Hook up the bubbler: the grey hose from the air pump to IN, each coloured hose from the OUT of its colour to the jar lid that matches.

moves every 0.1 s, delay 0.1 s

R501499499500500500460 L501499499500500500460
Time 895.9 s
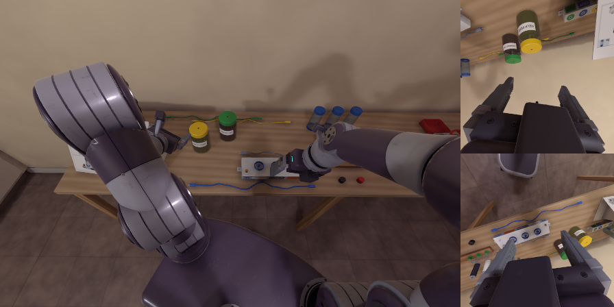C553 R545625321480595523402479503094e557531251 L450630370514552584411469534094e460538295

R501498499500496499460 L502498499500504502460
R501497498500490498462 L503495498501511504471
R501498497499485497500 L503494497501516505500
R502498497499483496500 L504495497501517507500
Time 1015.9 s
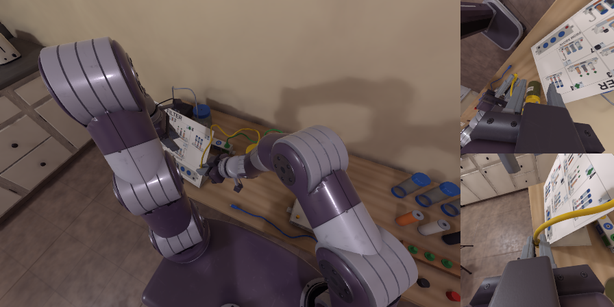C553 R473651343429562533545504589013e531560291 L452631356529596506480500598044e460534302

R513453508498511494500 L485493508501482499500
R513455508499510494500 L485493507500483499500
R511462508499509494500 L491495504500489499500
R509469507500508496500 L497498501
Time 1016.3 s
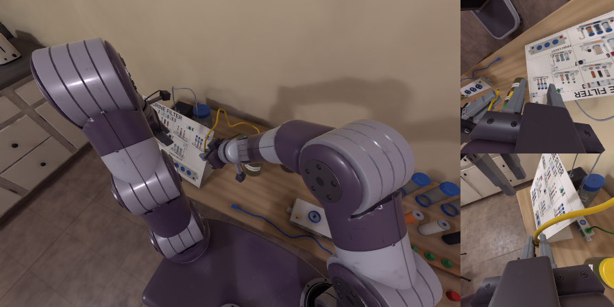C553 R479631346440568542559501581013e536545279 L445629360528595513456501590044e458534302

R506482504500505498500
hold
hold
hold
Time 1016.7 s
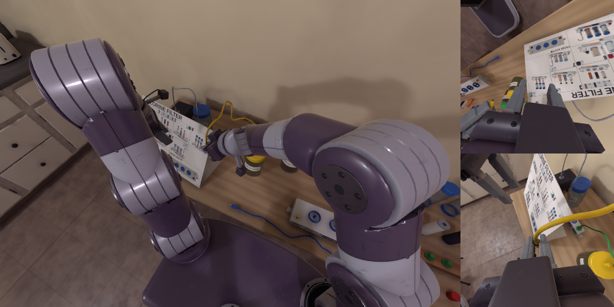C553 R480625348445570545563500577013e538541275 L445629360528595514455500589044e458534302

R500499499
hold
B501500500
B507505500
B518513500
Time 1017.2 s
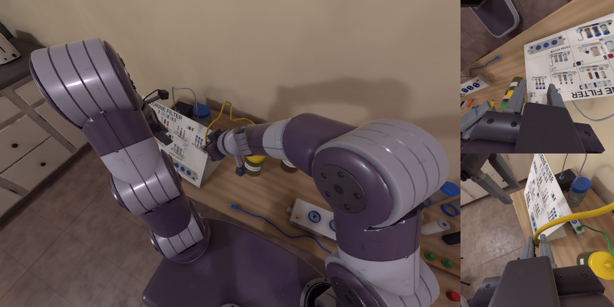C553 R480625348445570545563500577013e538541275 L445629360528595514455500589044e458534302

B531522500
B541528500
B546532500
B547533500
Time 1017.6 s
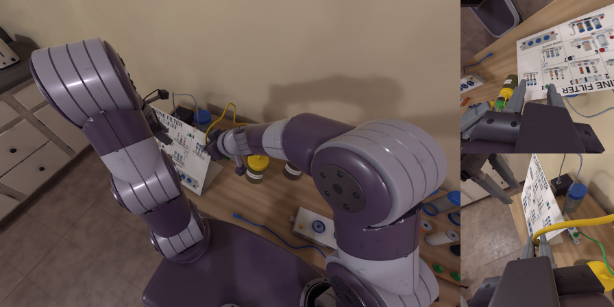C553 R480625349445570546563500577013e537541277 L445628361528595514455500589044e457535305

B544530500
B536525500
B525518500
B513509500
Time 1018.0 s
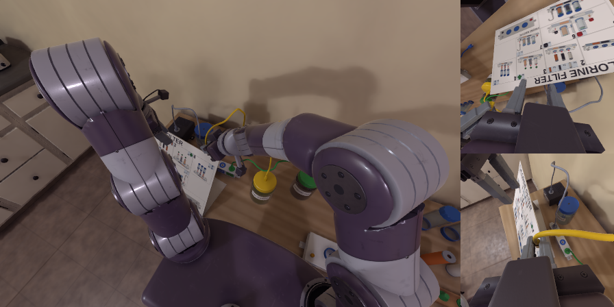C554 R480626347445571545563500577013e538541272 L445629359528595513455501589044e458534300

hold
hold
hold
hold
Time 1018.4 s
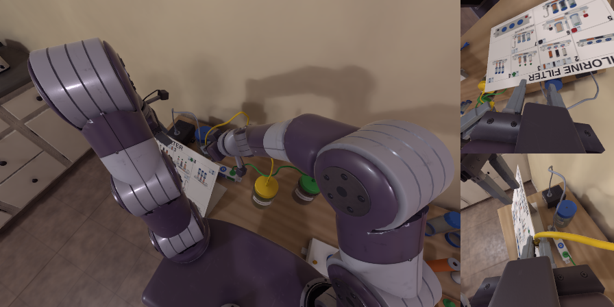C553 R480625347445570545563500577013e538541274 L445628359528595514455500589044e458534301

hold
hold
hold
hold
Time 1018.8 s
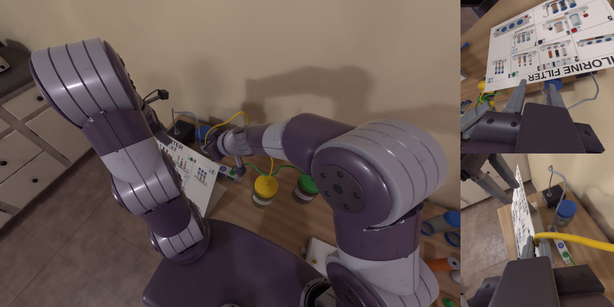C553 R480626348445570545563500577013e538541274 L445629360528595514455501589044e458534302

hold
hold
hold
R504502514501500501500
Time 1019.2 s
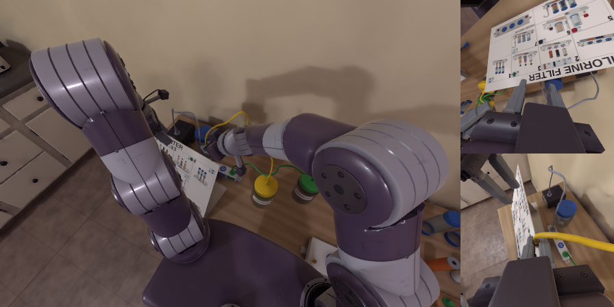C553 R480625348445570545563500577013e538541275 L445629360528595514455500589044e458534302

R508506530502500502500
R510515540502500503500
R509523543503500503500
R506533538503500503500
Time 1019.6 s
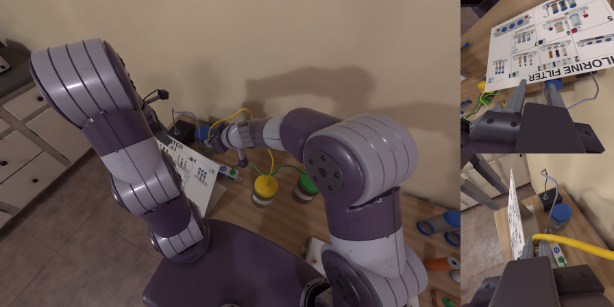C553 R483629359443568546563500578013e537546283 L445629360528595514455500589044e458534302

R502542530502500502500
R499547521502500501500
R498551514502501501500
R497553508501503501500
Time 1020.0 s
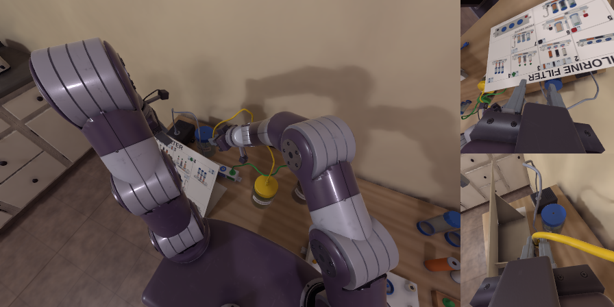C553 R483646372441566547562500578013e535561297 L445629360528595514455500589044e458534302

R496552503501505500500
R496547498501506500500
R498541495501506500500
R498532494501505500500
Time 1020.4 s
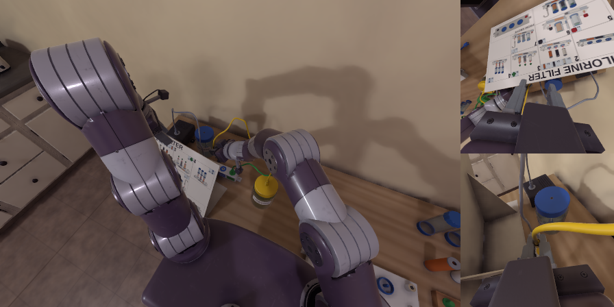C553 R481668375443565551567500575013e531578304 L445629360528595514455500589044e458534302

R499524495500504500500
R500513496
R500504498
hold
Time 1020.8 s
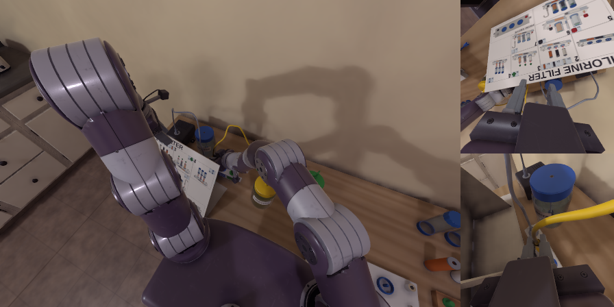C553 R481679374446565554571500571013e528586305 L445629360528595514455500589044e458534302

hold
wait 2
R500498498
hold
hold
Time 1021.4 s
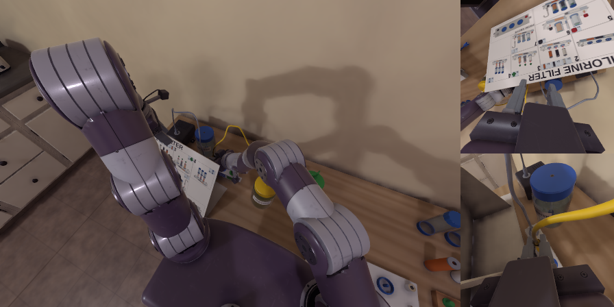C553 R480679374446565554571500571013e528586305 L445629360528595514455500589044e458534302

hold
R500509501
R500519503
R500520503
R500513501
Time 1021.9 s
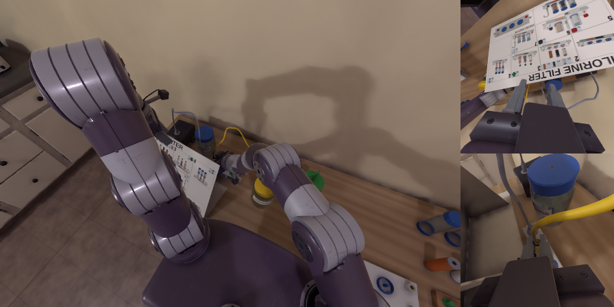C553 R480685375446565553571500571013e528590307 L445629360528595514455500589044e458534302

R501506499
R501501498
hold
hold
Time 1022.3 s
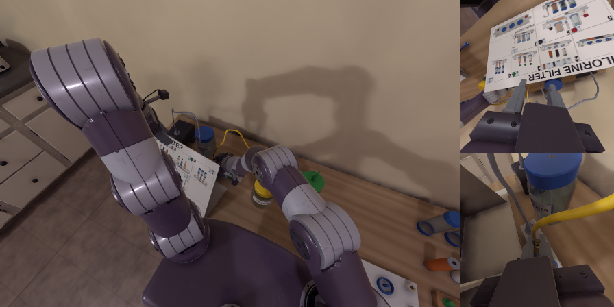C553 R480688375446565554571500571013e527593307 L445629360528595514455500589044e458534302

hold
R500501499
R500504500
R500508499500500499500
R501509498
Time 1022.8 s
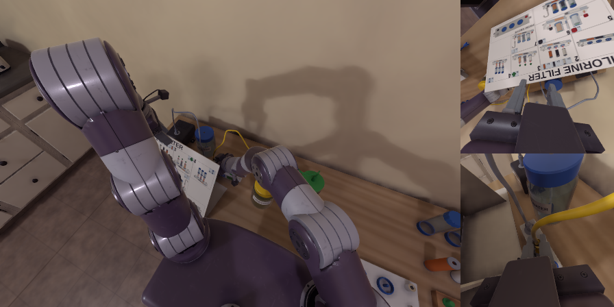C553 R480689375446565554571500571013e527594308 L445629360528595514455500589044e458534302

R501507497499500499500
hold
hold
hold
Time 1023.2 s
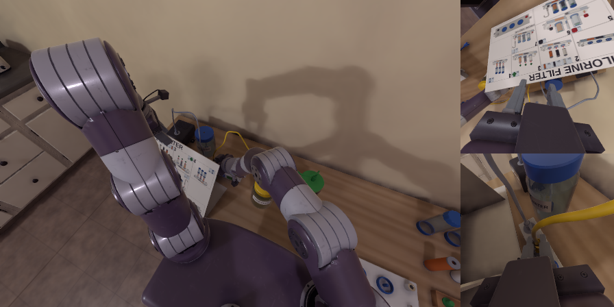C553 R480690376447565554571500571013e527596308 L445629360528595514455500589044e457534302

hold
hold
R501508497499500499500
R501512496498500498500
R502515495
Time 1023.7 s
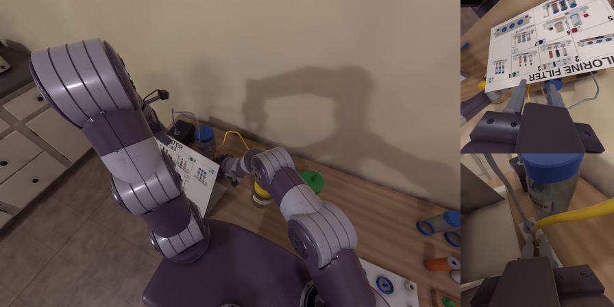C553 R480691376447565554571499571013e527596308 L445629360528595514455500589044e457534303

R502517494497500498500
R503515494
hold
R502515494
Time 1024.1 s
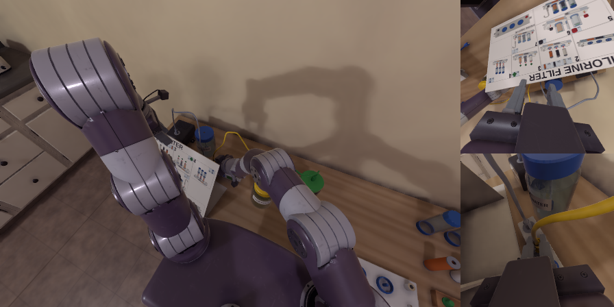C553 R480692376447565554571499571013e526597309 L445629360528595514455500589044e457534303

R502515495
hold
R502514495
R501509497498500499500
R500504498500500501500
R500502499
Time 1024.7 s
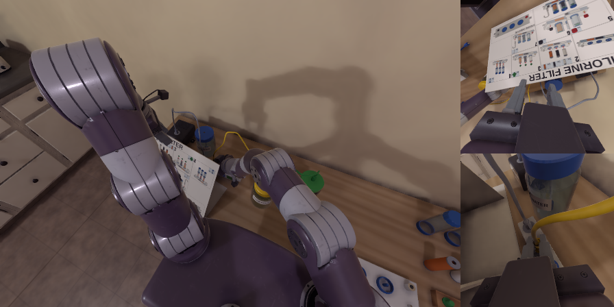C553 R480692376447565554571499571013e527597309 L445629360528595514455500589044e457534303

hold
hold
hold
R500500499
R500498500
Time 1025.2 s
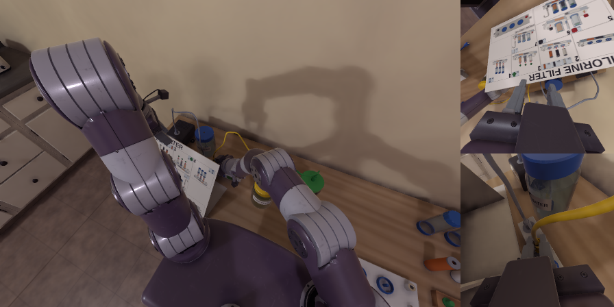C553 R480692376446565554571500571013e527597308 L445629360528595514455500589044e458534302

R500497500501500501500
hold
hold
hold
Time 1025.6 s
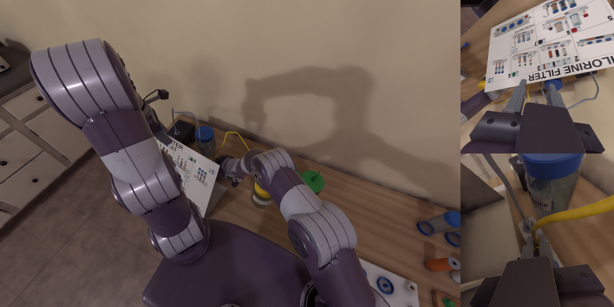C553 R480692375446565554571500571013e527597308 L445629360528595514455500589044e458534302

R500498499500500500513
R500497499
R505492494
R510482490
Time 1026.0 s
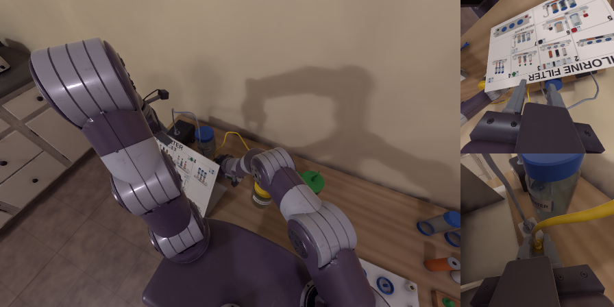C553 R480691375446565554571500571026e527597308 L445629360528595514455500589044e458534302

R514471489500501500500
R517463489500502500500
R522459486500505500500
R525460485500507500500
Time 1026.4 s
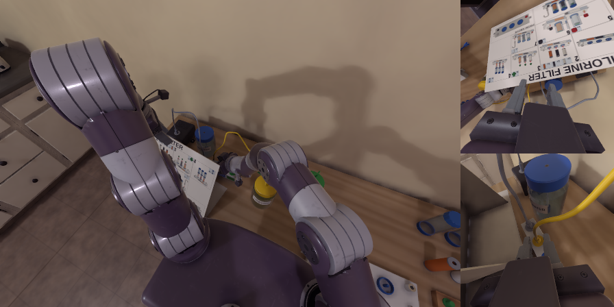C553 R485680371447565555572500570026e530584305 L445629360528595514455500589044e458534302

R517474489
hold
R501499499
hold
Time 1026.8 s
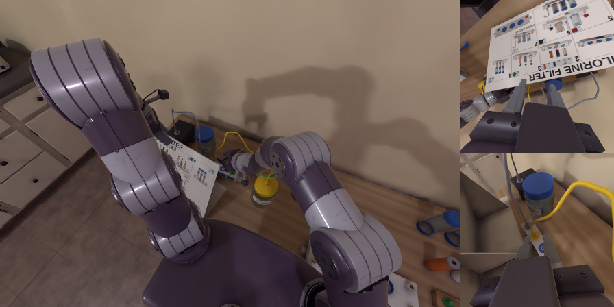C553 R492669368450565558576500565026e534573300 L445629360528595514455500589044e458534302

hold
hold
R517490485500506500500 L501497496500505502500
R533481471500512500500 L501496495499510505500
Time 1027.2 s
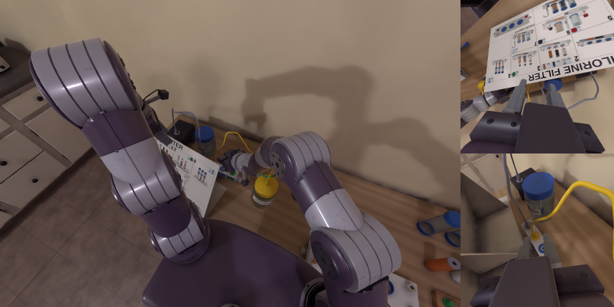C553 R492669368450565558576500565026e534573300 L445629360528595514455500589044e458534302

R539479462500511500500 L502496493499513506500
R535481459500507500500 L503497492499513506500
R525478459500499500500 L503498492498512505500
R514472460500490500500 L504500491498512505500
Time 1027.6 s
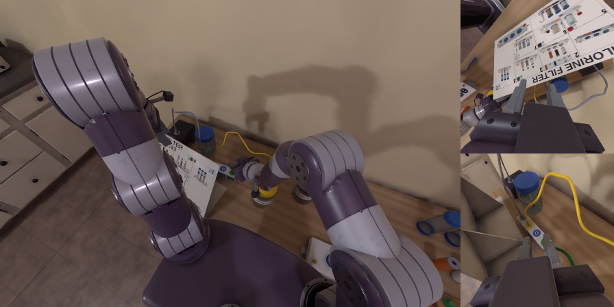C553 R506661354459565564584500554026e539561290 L445628358523597508471499596044e459534302

R504469464500484500500 L504502490498513505500
R497468469499482500500 L505503489498513505500
R493469474499482500500 L506503488498513505500
R492472478500484500518 L507503488498513505500
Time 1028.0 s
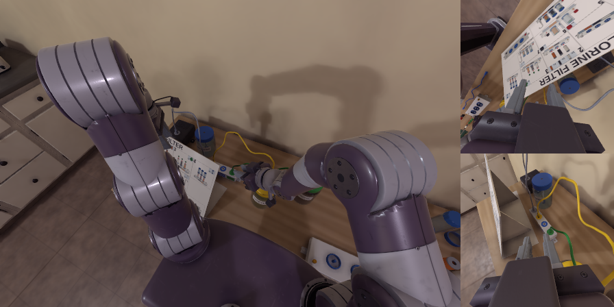C553 R509649339447565555572500569026e547549279 L447629354516599501489500599044e461533301

R496481484500490500500 L507504488497512505500
R501491490 L507504488497512504500
R505499492 L508504488497513504500
R509504491500499500500 L509505488497513504500
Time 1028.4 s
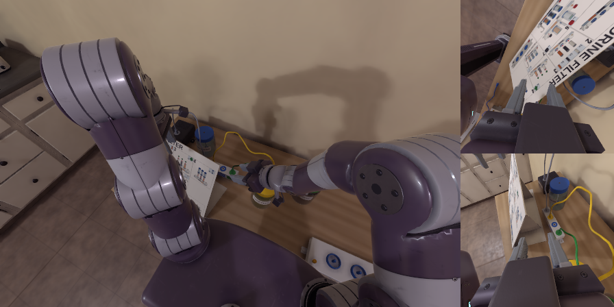C553 R507641332440565547562500579044e549543273 L449631350509599495508504600044e464533299

R514507490499499499500 L509505487497513504500
R517510490498499498500 L509504487497512503500
R519512488497498495500 L509504488496512503500
R522514486496497492500 L509505488496513503500
